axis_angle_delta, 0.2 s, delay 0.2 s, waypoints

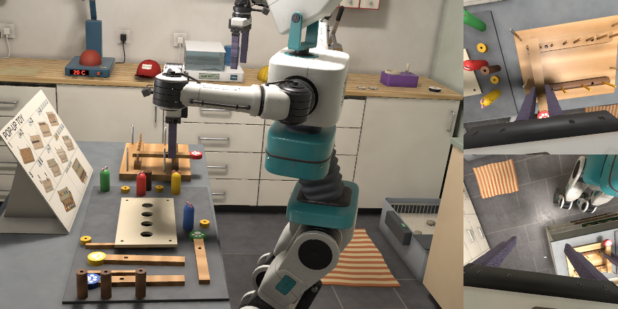R 347 -371 312, 0 0 -100, 0 100 0, 128. L 443 50 80, 0 0 -100, 36 -93 0, 23. Base. Camera -132 1598 693, 22 -91 -35, -96 -26 7

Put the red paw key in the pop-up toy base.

left position: 0.0 0.0 -1.0; rotation: 0.17 0.03 -0.98 0.9; gripper: 0.0
base: 0.0 0.0 0.0
